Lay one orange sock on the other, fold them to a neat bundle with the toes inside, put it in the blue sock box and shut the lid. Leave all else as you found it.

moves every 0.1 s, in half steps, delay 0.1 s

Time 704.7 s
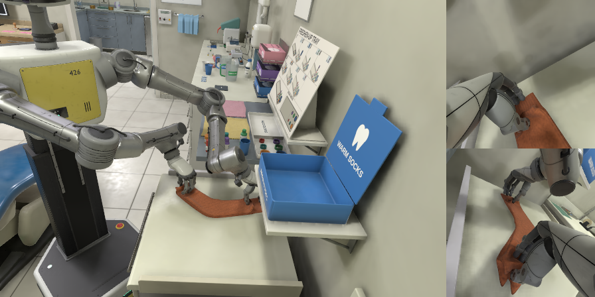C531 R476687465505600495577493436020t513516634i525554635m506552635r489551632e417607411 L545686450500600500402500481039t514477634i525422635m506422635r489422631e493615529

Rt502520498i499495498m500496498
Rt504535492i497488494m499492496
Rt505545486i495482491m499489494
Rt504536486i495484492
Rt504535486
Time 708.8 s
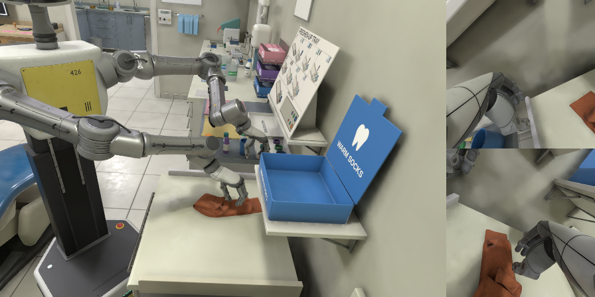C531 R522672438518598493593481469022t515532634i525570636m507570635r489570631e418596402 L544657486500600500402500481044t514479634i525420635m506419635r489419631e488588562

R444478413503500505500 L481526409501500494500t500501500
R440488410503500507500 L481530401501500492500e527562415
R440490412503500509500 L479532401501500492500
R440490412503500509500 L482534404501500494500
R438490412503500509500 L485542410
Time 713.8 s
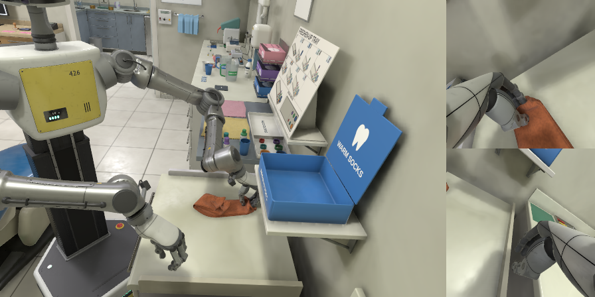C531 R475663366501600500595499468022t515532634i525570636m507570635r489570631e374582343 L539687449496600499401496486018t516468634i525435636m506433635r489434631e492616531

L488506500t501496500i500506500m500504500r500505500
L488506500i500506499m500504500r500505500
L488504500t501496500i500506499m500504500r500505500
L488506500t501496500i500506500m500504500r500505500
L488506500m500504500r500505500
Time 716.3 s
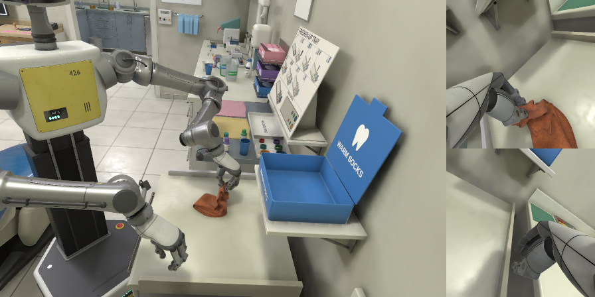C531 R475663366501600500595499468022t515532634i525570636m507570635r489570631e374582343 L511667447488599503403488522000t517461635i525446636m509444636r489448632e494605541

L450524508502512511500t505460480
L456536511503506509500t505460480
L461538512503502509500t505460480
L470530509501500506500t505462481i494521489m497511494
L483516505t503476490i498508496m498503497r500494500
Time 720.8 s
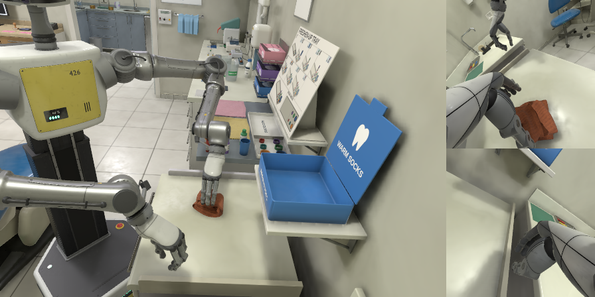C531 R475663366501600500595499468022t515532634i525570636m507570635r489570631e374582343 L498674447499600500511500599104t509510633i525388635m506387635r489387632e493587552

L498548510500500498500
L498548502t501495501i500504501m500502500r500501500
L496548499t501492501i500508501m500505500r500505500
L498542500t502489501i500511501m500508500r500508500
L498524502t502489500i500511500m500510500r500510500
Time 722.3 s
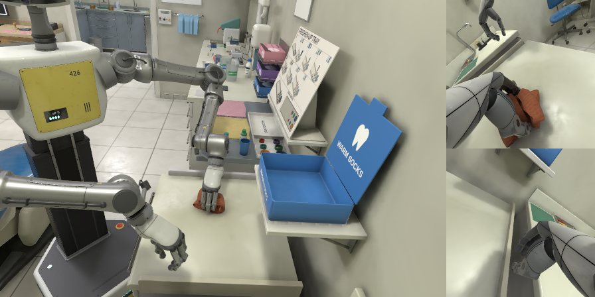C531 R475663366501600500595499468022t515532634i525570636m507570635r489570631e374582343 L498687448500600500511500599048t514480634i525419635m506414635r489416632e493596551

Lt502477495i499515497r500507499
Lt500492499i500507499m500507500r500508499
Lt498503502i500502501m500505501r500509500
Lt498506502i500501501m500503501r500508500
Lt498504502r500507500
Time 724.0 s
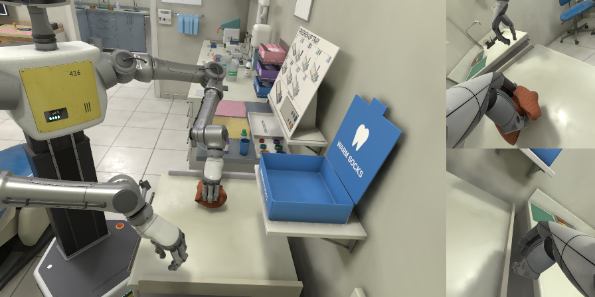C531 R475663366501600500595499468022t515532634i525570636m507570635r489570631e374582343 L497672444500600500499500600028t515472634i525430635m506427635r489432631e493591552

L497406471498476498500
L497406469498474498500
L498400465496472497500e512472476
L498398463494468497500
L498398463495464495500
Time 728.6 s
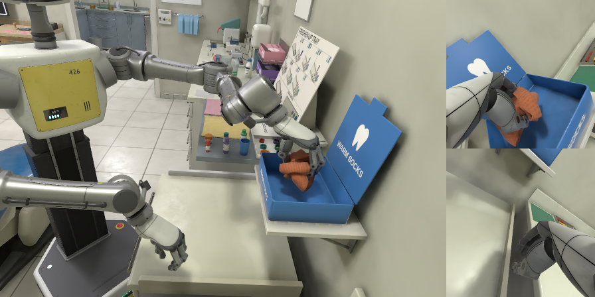C531 R475663365501600500595499468022t515532634i525570636m507570635r489570631e374582343 L557607390518598492411520541028t515472634i525430635m506427635r489433631e499577490

L500542502t500500501
L498524502t499505501i500494501m500494501r500493501
Lt498515500i500483500m500485501r500480501
Lt497520500i500476500m500481501r500475500
Lt497517499i500480499m500483500r500482500
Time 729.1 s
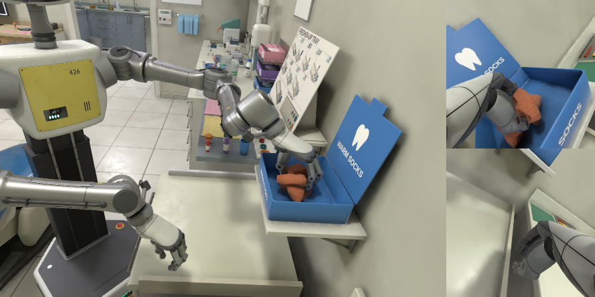C531 R475663366501600500595499468022t515532634i525570636m507570635r489570631e374582343 L557613390518598492411520541055t513485635i525415636m506414636r489416633e499580490

Lr500488499
Lr500494499
Lt500501500
L496494501
L496474501
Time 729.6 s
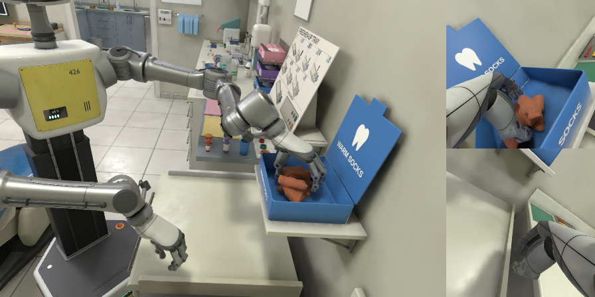C531 R475663365501600500595499468022t515532634i525570636m507570635r489570631e374582343 L557612390518598492411520541075t511495634i525404635m506404636r489403631e499580490

L496452501
L494430501e498462487
L494416501t500498500i500502500m500502500r500502500e495452481
L498408502499496496500t501495500i500506500m500505500r500505500
L502406502497492491500t501492500i500509500m500509500r500509500
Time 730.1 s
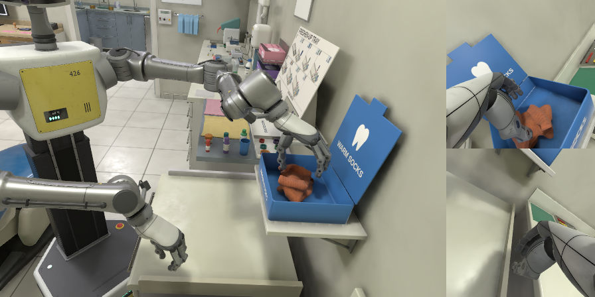C531 R475663365501600500595499468022t515532634i525570636m507570635r489570631e374582343 L557595390519598492411521540071t511493634i525406635m506406636r489405631e498571489

L510410502497488483500t502490500i500511500m500510500r500511500
L518412503496484477500t502489500i500511500m500511500r500511500
L520418501495480473500t502490500i500511500m500511500r500511500
L520424501495478471500t502490500i500511500m500511500r500511500e487474471
L520428499495480471500t501491500i500511500m500511500r500511500
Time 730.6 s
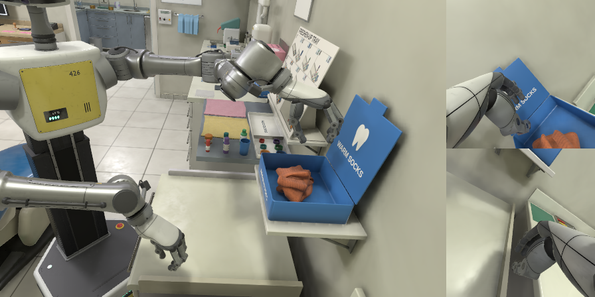C531 R475663365501600500595499468022t515532634i525570636m507570635r489570631e374582343 L563573390539592492412540526039t514478634i525423635m506422636r489422631e496563484

L522428500495480471500t501491500i500505500m500506499r500505500
L522430502493478470500t500497500i500504500m500505499r500504500
L522430500493478470500t500497500m500502500
L522430500495480471500m500501500
L522434500495482473500t501487497i499507498m500503499
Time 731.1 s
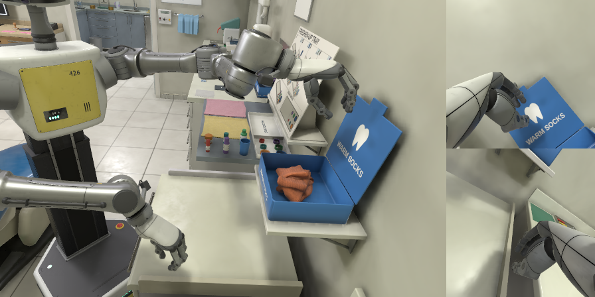C531 R475663365501600500595499468022t515532634i525570636m507570635r489570631e374582343 L570554390562579497422562507024t515470634i525430635m506430635r489429631e492558475

L526450502496484477500t500498500i500501500m501500500
L532470502497488483500t500494498i499504499m500502499
L536488502498494489500t499505501i500497501m500499501
L538502503499498494500
L538510505
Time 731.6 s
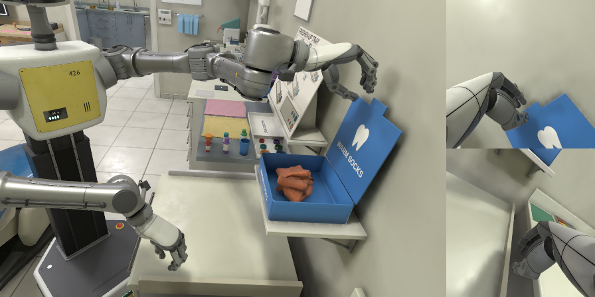C531 R475663365501600500595499468022t515532634i525570636m507570635r489570631e374582343 L580547390571570501430571499019t516467633i525432635m506431635r489430631e487557466

L534510504
L520506503
hold
hold
hold
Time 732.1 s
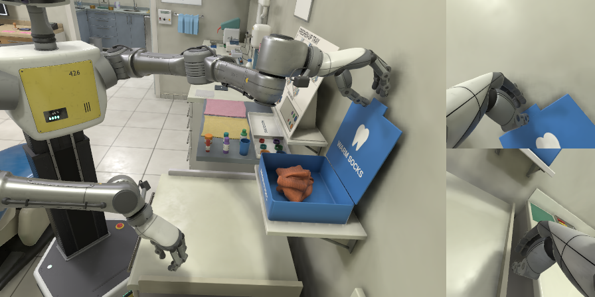C531 R475663365501600500595499468022t515532634i525570636m507570635r489570631e374582343 L585548390571570501430571499021t516468634i525431635m506431635r489430631e485558462

hold
hold
L495502507
L492500509
hold
hold
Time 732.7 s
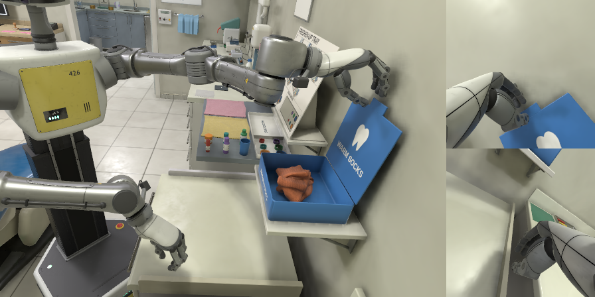C531 R475663365501600500595499468022t515532634i525570636m507570635r489570631e374582343 L585549390572570501430572499021t516468634i525431635m506431635r489430631e486558464

hold
hold
L496502501
L498504500
L500506498
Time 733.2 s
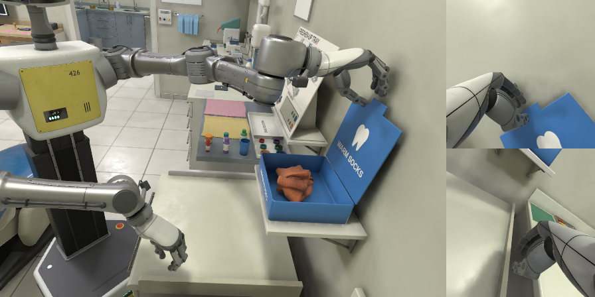C531 R475663365501600500595499468022t515532634i525570636m507570635r489570631e374582343 L585549390571570501430571499021t516468634i525431635m506431635r489430631e486558463

L501506496
L498508500500500498500
L496508501
L495510505
L495508505
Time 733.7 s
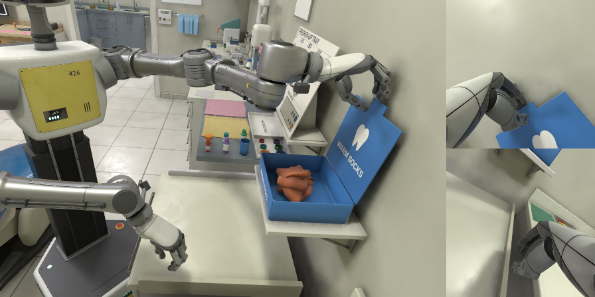C531 R475663365501600500595499468022t515532634i525570636m507570635r489570631e374582343 L586551389572569501431572499021t516468634i525431635m506431635r489430631e485560461

L495508505
L495508505
L495510505
L497512504
L499512504
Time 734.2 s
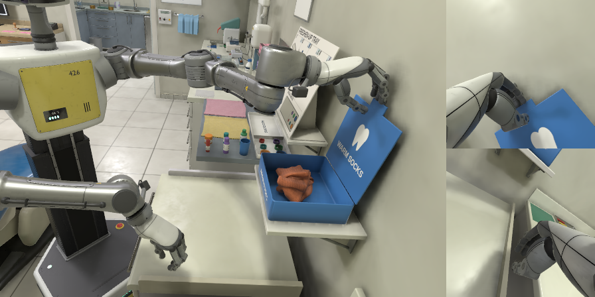C531 R475663365501600500595499468022t515532634i525570636m507570635r489570631e374582343 L586553389572569501431572499023t516468634i525430635m507428636r489430631e486561462

L499498504m500504499
hold
Lm500505498
hold
hold
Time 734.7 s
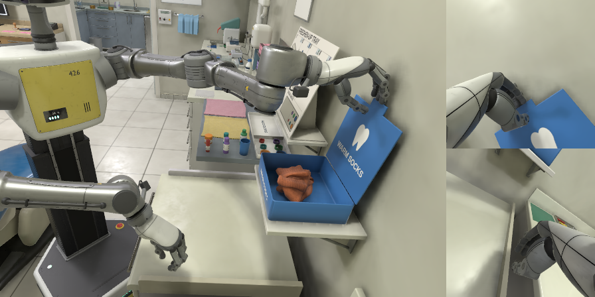C531 R475663365501600500595499468022t515532634i525570636m507570635r489570631e374582343 L586552389572569501431572499022t515468634i525431635m507430635r489430631e485560462

Lm500503499
Li501500500m500504499
L487502504
L469500505500500502500
L457500505
L452504506500500500500
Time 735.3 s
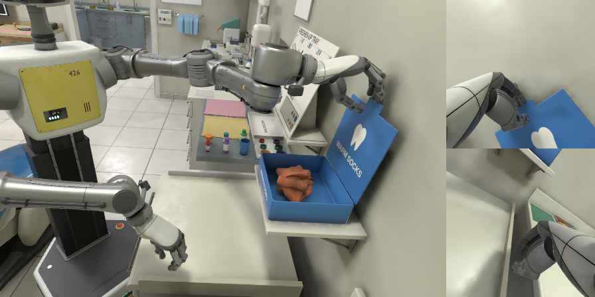C531 R475663365501600500595499468022t515532634i525570636m507570635r489570631e374582343 L581552389572569501431572499022t515468634i526431635m507429635r489430631e488560466

L451506504501500496500i499500500
L451508504499500494500
L453512502499498492500
L455514502500498490500m499505499
L455516502502500488500
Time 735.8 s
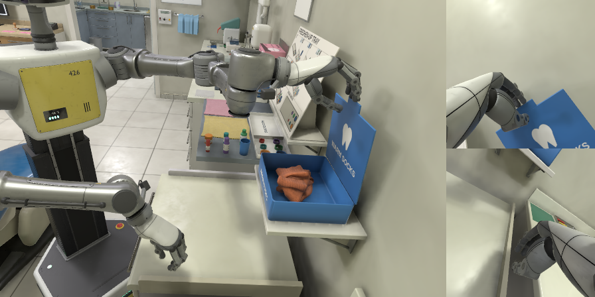C531 R475663365501600500595499468022t515532634i525570636m507570635r489570631e374582343 L569553389577563501437577499022t515468634i525431635m507430635r489430631e492563473

L457514503500500486500e506512511
L459514503500498486500
L457510503500498488500m500503499
L455512502500500488500m500501499
L455518502500502486500m500499500
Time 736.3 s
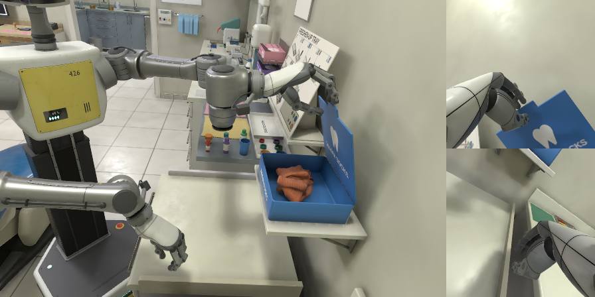C531 R475663365501600500595499468022t515532634i525570636m507570635r489570631e374582343 L558556389585553501447585499020t515469634i525431635m506434634r489430631e494566477

L453528502500504488500m500497501
L449538501501512492500m500497501
L447552501501518496500
L447562503500522498500e514534535
L447572503500524498500m500499500e515536533
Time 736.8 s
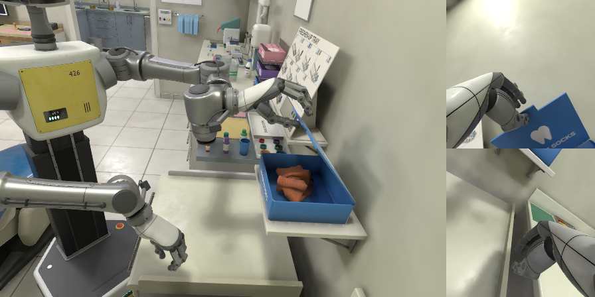C531 R475663365501600500595499468022t515532634i525570636m507570635r489570631e374582343 L546567389588547490453588505022t515469634i525431635m506431635r489430631e497574484

L449576503499522496500e509542532
L455578504499520496500e506546523
L461578503499518496500e504542523
L469572503499516496500
L475562502499512496500
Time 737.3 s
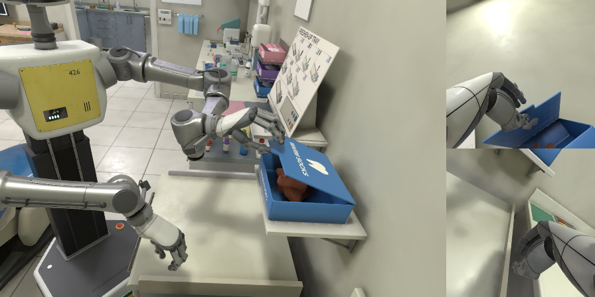C531 R475663366501600500595499468022t515532634i525570636m507570635r489570631e374582343 L535587389586543474458590512022t515469634i525431635m506430635r489430631e499584492

L482552501498508498500
L486548502498506498500
L487542502e496522497
L492534501500502498500e497514495
L492526501
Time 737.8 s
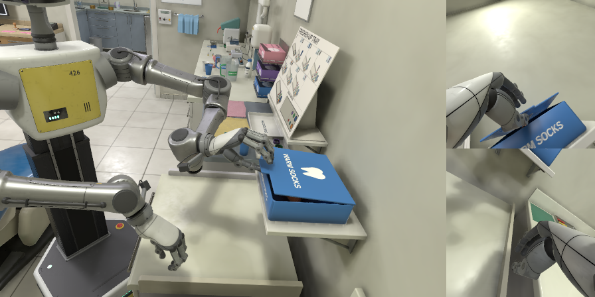C531 R475663365501600500595499468022t515532634i525570636m507570635r489570631e374582343 L532599388586541470461591513022t515469634i525431635m506430635r489430631e498590493

L492526501
L482518501
L465508500
L451494504500502502500t499504500i500495500m500496500r500496500
L446480507501504504500t499507500i500492500m500492500r500492500e501492496
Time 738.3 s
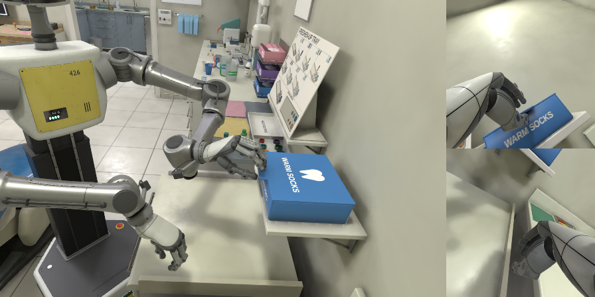C531 R475663365501600500595499468022t515532634i525570636m507570635r489570631e374582343 L526603388586542469461591514023t515469634i525430635m506430635r489429631e497594492

L449460515505508509500t498510500i500489500m500489500r500489500e507474509
L453436524507516516500t498510500i500490500m500489500r500490500e514452535
L457416535511522520500
L459408539510524522500
Re504502503 L462418534511522520500e510438557
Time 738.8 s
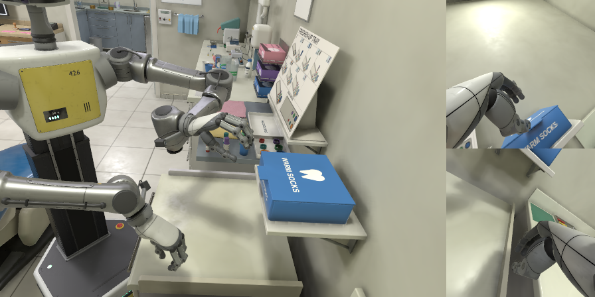C531 R475663366501600500595499468022t515532634i525570636m507570635r489570631e374582343 L514587395574555461451583526049t513481634i525417635m506416635r489416631e501582502

L469434525507518516500e507446544
L479458517504512511500
hold
L496494501
hold
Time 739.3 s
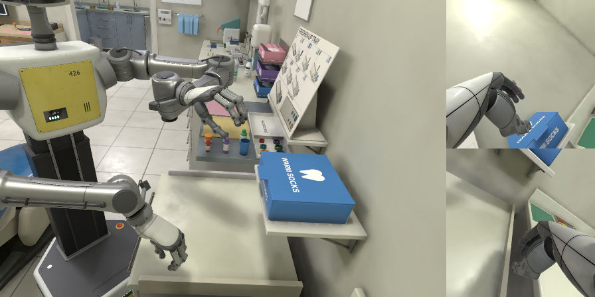C531 R475663365501600500595499468022t515532634i525570636m507570635r489570631e374582343 L509578398565563457447578534050t513482634i525417635m506416635r489416631e501574509

hold
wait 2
L498496500
hold
L498496500
hold
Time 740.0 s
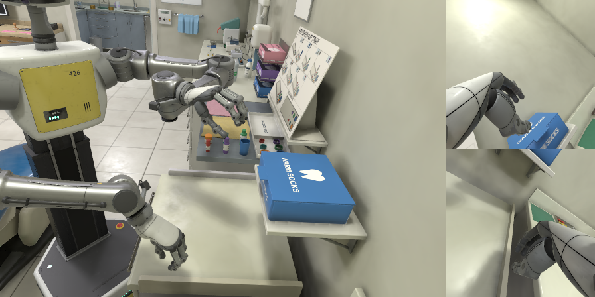C531 R475663365501600500595499468022t515532634i525570636m507570635r489570631e374582343 L509578398565562457448578534050t513482634i525417635m506416635r489416631e501574508

hold
hold
hold
hold
hold
